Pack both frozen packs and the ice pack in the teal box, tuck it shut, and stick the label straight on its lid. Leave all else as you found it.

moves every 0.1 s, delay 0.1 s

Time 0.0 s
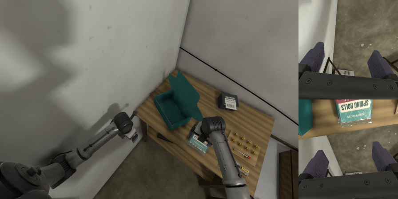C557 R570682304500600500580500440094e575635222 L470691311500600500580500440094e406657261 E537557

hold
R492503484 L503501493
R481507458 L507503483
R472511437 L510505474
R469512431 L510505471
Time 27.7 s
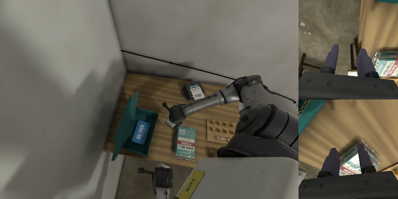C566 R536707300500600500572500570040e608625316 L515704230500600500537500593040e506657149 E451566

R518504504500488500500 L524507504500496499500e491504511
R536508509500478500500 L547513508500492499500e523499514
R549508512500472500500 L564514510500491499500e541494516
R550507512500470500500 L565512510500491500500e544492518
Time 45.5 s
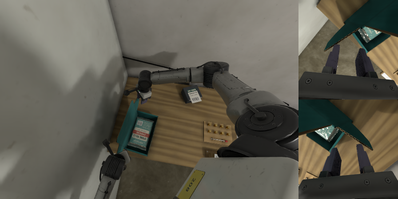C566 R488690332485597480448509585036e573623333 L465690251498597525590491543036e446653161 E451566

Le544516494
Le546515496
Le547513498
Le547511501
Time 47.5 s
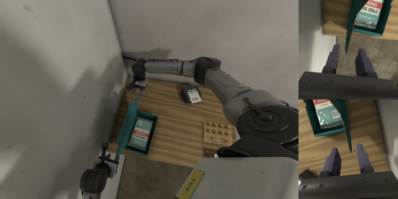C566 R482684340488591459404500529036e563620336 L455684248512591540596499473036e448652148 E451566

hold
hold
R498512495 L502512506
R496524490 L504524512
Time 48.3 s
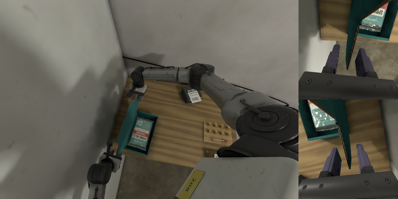C566 R480697335489590459404501528036e558626331 L456697253512591540596499472036e451654153 E451566

hold
R500500500500500500464 L500499500500500500464
hold
L500500500
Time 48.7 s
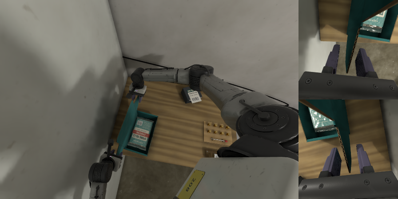C566 R480697335489591459404501528030e558626331 L456697253512591540596499472036e451654153 E451566

hold
hold
hold
hold
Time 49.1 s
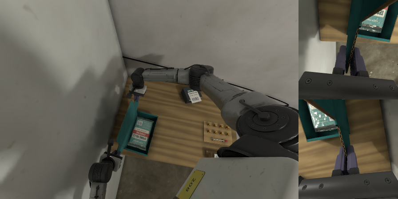C566 R480697335489591459404501528003e558626331 L456697253512591540596499472004e451654153 E451566

hold
hold
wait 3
R504500498500508501500 L504500499500492501500
R508500497500516502500 L508500498501484502500
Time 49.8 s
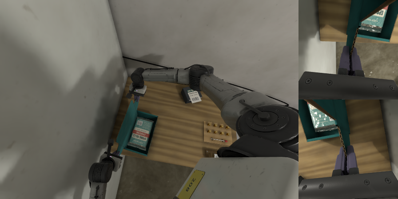C566 R480697335488591459404501529002e560626331 L456697253512591540596499472002e453654152 E451566

R512500495501520503500 L512500498501479502500
R511500495500520503500 L512501499501479502500
R509501495500520503500e526498499 L511501500501479502500
R508501494500521503500 L511501500501479502500
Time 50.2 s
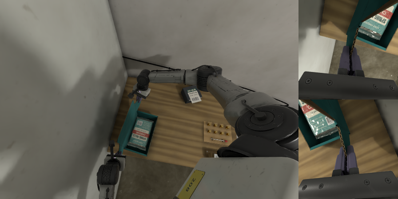C566 R484697333474590465416497554002e571626331 L461697252497590543600503500002e466658151 E451566

R508501494500521503500 L511501501502479502500e542507503
R508501493499521503500 L511501502502480502500
R508501493499520503500 L511501503502480502500
R507501493499520503500 L510502503502479502500
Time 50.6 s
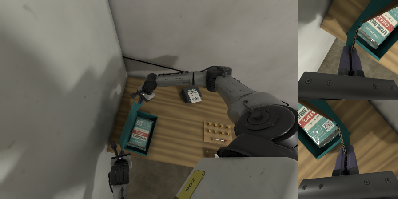C566 R488698331462589474435494576002e581626329 L465697253482589542596506529002e482660152 E451566

R507501492499520503500 L510502504502479502500
R506502492499521503500 L510502504502480502500
R506502492498521503500 L510502505503480501500
R505502492498520503500 L510502505503480501500
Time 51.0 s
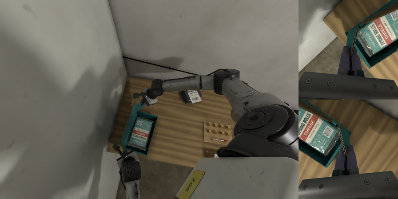C566 R490698327452586486460493591002e589628325 L469698254467587538583507555002e498660156 E451566

R504502491498520503500 L509502506503480501500
R504502491498520503500 L508502506503480501500
R503502491498520503500 L508502506503480501500
R503502491498518503500 L507502506503481501500
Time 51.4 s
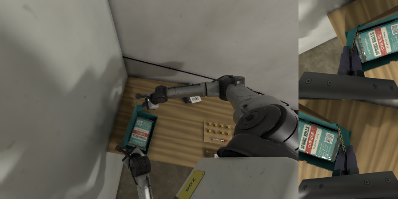C566 R492699324446584497485494599002e593631319 L472699256456584532566506575002e508658161 E451566

R502501494498512502500 L505501504502488500500
hold
hold
hold
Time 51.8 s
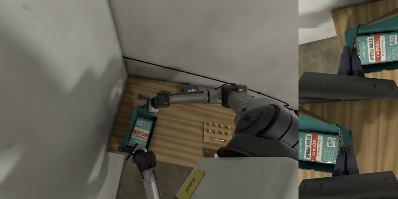C566 R493699322444583505502496600002e596635313 L474699257450583526552504585002e515656166 E451566

L501500500500500500500
Le497501499
hold
R499501499
hold
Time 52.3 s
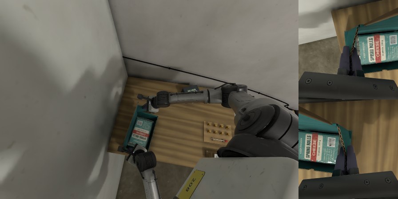C566 R493699322444583505502496600002e596635313 L474699257450583526552504585002e514657166 E451566

hold
R500501495499508502500 L503501503501492500500e504499507
R501502492498516503500 L505502506503484501500e500500513
R501502490497520504500 L506502507504480501500e493502516
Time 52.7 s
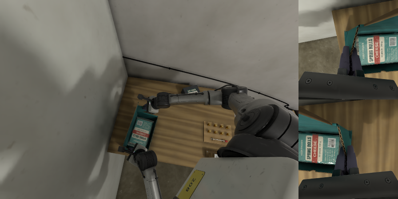C566 R493700321443582510513497599002e597639308 L475699258447582522542503591002e515657168 E451566

R500503490497519505500 L505503507504481502500e487504515
R502505491498516508500 L507504506505484505500e488504511
R506508492500512512500 L509507503506489509500e495502506
R509511494503506516500 L511511500506494514500e500500501
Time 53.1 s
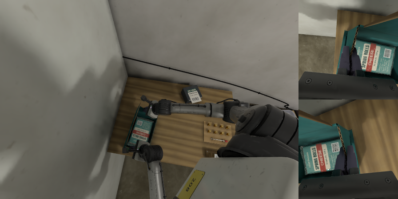C566 R494701317438576522535502594002e601645294 L478701261436576515521498598002e511658172 E451566

R512514495504502518500 L513514498506498517500e501499500
R513516496505501519500 L513516497506500518500e498500501
R512516496505501519500 L512516497505500518500
R511517496505500519500 L510517497505500518500
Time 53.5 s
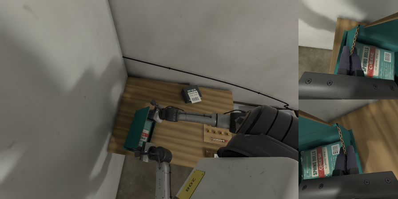C566 R499707316421555528537506593002e606647281 L482707259419555519519495598002e510658173 E451566

R509517497505500518500 L509517498505500517500e491502515
R506511498503500511500 L505511499504500511500e491502512
R503504499501500504500
hold
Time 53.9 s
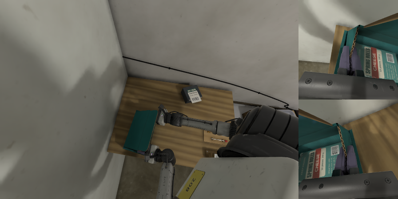C566 R501712315413539530535507593002e605649275 L485711259411539522521493598002e508658177 E451566

R501501499 L500500500500500500500
R501501499500500500520
hold
hold
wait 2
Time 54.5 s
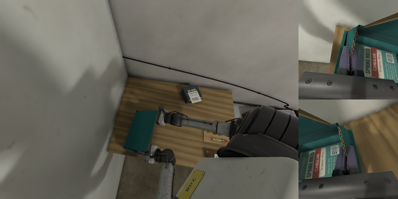C566 R501712315413539530535507593009e605649275 L485711259411539521520493598002e508658177 E451566

hold
hold
hold
R503498499
R519491494
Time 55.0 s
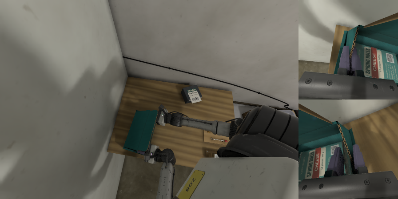C566 R502712315413539530535507593022e605649274 L485711259411540521520493598002e508658177 E451566

R535482490500500499478
R539470497500498495500 L501501500
R529460511501496492500
R514452524501494488500
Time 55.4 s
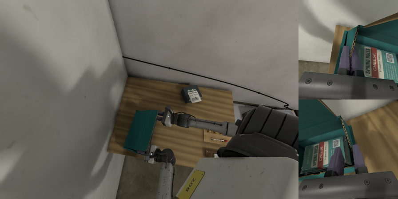C566 R514703313414543528534506594016e620638277 L485711259411539522521493598002e508658177 E451566

R503450527500494485500
R483451524498496483500
R468457513496498482500
R464469490496500485500
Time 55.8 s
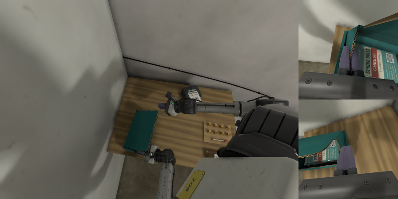C566 R512683322424560522528500596000e621626302 L485711259410539521520493598002e508658177 E451566

R472482468497500488500
R479495447497500492500
R483498440498500494500
R486501436498500495500
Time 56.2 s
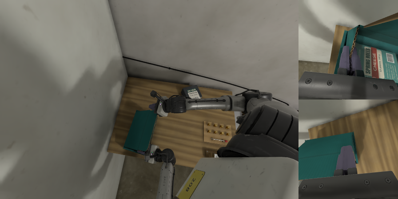C566 R502677311433572520528500596000e614633301 L485711259411539522521493598002e508658177 E451566

R489503441498500495500
R497507460
R506510480 L500500500500500500520
R508508495
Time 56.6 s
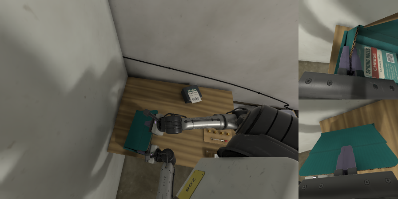C566 R498678289438576518528500596000e608644286 L485711259411539522521494598002e508658177 E451566

R504504499
L500500500
hold
hold
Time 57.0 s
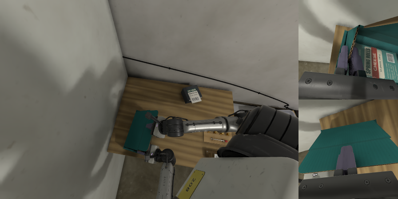C566 R500680287438576518528500596000e610644284 L485711259411539522521494598012e508658177 E451566

hold
hold
L503499499
L517493496e500500498
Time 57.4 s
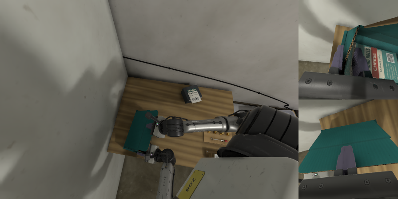C566 R500680287438576518528500596000e610644284 L485711259411539522521493598022e508658177 E451566

L531487490e506499493
L528487479e508499481
L516490468e510498467
L498495456e502499454
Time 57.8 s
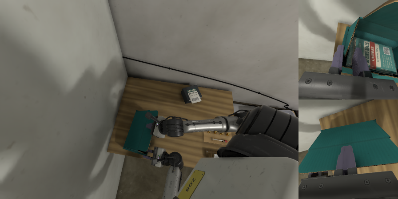C566 R500680288438576518528500596000e610644284 L495707251411539522521493598022e511658170 E451566

L490498452e494499451
L490500466
L495500487
hold
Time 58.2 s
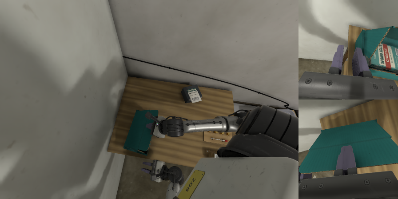C566 R499680287438576518528501596000e610644284 L492706238411539522521493598022e509657157 E451566

L500500501
R502502499 L498501499499500498540
R510511497 L491503498496501489540
R519521495 L483505498493502478540
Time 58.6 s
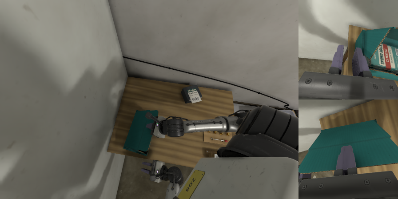C566 R501681287438576518528500596000e611643283 L491707238413545521521494598022e508657155 E451566

R523528492 L479506497492503473540
R523530493 L478505497491503472540e487500486
R520531494 L479505497491503472540e484502492
R518532495 L479504497491503472540e482503497
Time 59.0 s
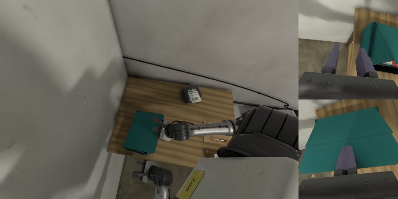C566 R510693284438576518528500596000e618640279 L482709236438577517523498597047e503657149 E451566

R515534496 L480504498491503472540e480504503
R513535497 L479504499491503472538
R510535497 L476504502492503474500
R508536497 L470505505493502478500
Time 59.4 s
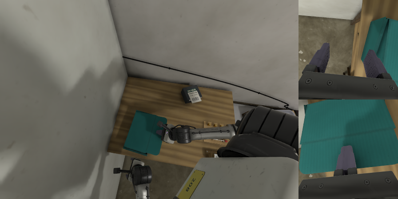C566 R515705283438576518528500596000e620640275 L474710236468594509526500596078e497659150 E451566

R505536498 L456506513496501487500
R502533499501500501500 L445507521
R500527500501500503500 L446509529500500499500e463503534
R499520501502500505500 L458511534
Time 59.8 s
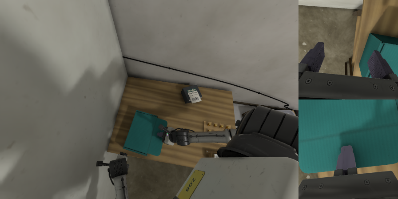C566 R516720282436575519528500596000e616644269 L453713244484599505528500596094e481661163 E451566

R497516501502500507500 L481515536
R495516502502500508500 L501520533
R492515503502500509500 L510528521
R491511503503500508500 L506530507
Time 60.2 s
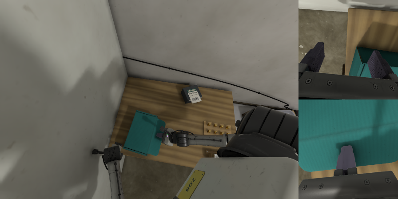C566 R515726283428566520528501596000e612647262 L450722256484599505528500596094e478661176 E451566

R497497501 L502521499
R505480498500500500500
R508467496500500499500
R506461493
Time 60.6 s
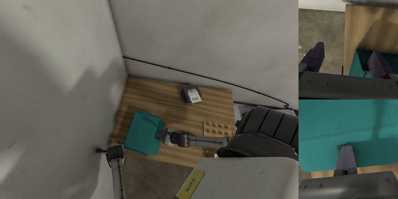C566 R516720282426564521528500596000e616644260 L450727256484599505528500596094e478661178 E451566

R503459489500500502500
R504458487501500503500
R508466483502500505500
R513477477502500508500
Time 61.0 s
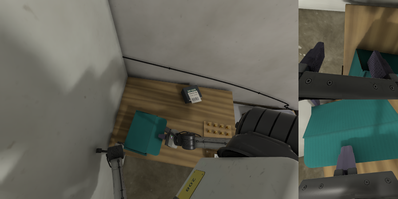C566 R518705277424561522528500596000e624638256 L450727256484599505528500596094e478661177 E451566

R521493469503500512500
R526503466504500514500
R520506475503500510500
hold
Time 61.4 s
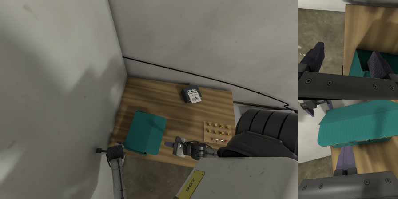C566 R527704265415547524528500596000e626631234 L450727256484599505528500596094e478661178 E451566

R500500501
hold
R498500500
R486498502500501500500 L500501501
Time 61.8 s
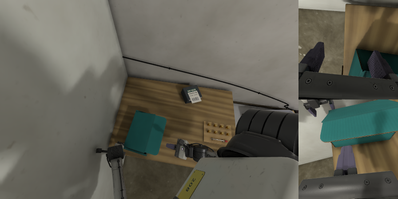C566 R527704265415547524527500596000e626631233 L450727256484599505528500596094e478661178 E451566

R475496504 L500502502500501500500
R473499504
R481503505
R487508504
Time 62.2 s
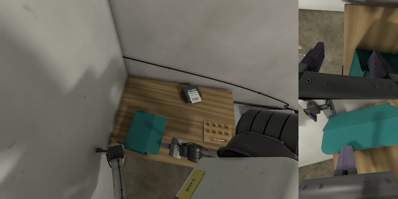C566 R518704267415546525528500596000e623635235 L450727257484599506529499596093e478661178 E451566

R488510504
R488511504 L501502500
R486511505
R485512505
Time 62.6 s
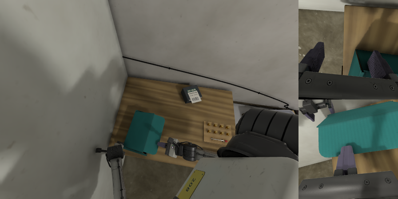C566 R513708268415547525528500596000e617640237 L450727257484598506528499596094e478661178 E451566

R485512505
R486512505
R486511505
R486511505
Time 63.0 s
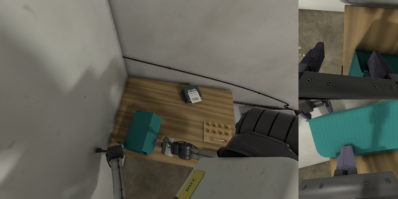C566 R508713269415547525528500596000e612645238 L450727257484598506528499596094e478661178 E451566

R486510505
R486508505
R485505505
R486503505
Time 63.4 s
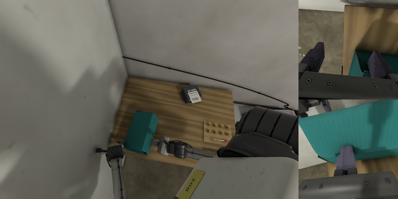C566 R503717271415547525528500596000e606648240 L450727257484598506528499596094e478661178 E451566

R488502504
R492501503
hold
hold
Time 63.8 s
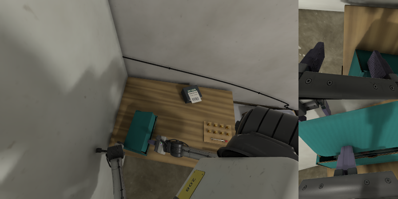C566 R500717272415546525528500596000e604650241 L450727257484599506528499596093e478661178 E451566

hold
L502479501
L504457501
L512448500e505501492
L523455497e511501491
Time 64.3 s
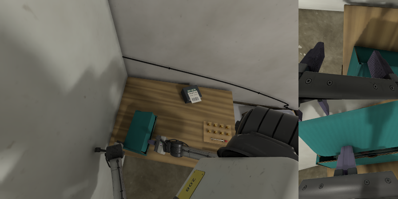C566 R500717272415546525528500596000e604650241 L451719257484599506528499596094e479661176 E451566

L537463494e520501490
L546470492e527501490
L545479491e527500490
L538488493e522499492
